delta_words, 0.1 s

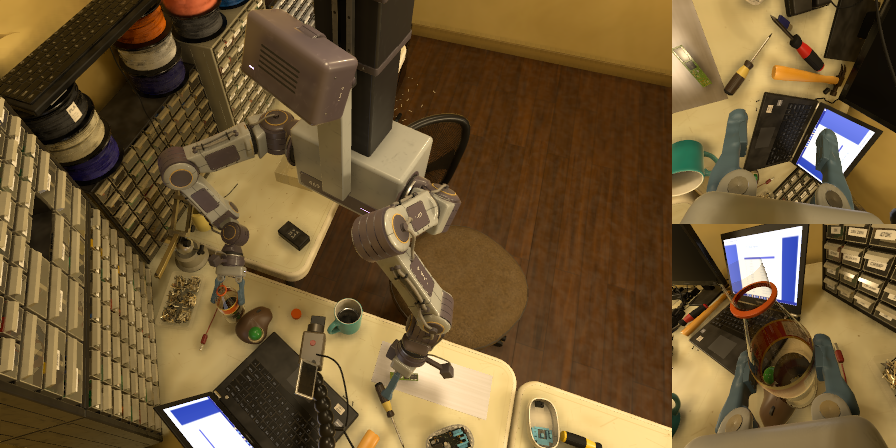R -319 1113 461, -8 37 -92, -100 0 9, 58. L 112 1051 229, -27 87 -42, -55 -50 -68, 72. Base. Camera 1282, -2 85 53, 100 2 0

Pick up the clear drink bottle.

R right 0 close 6 L right 0 B500500500
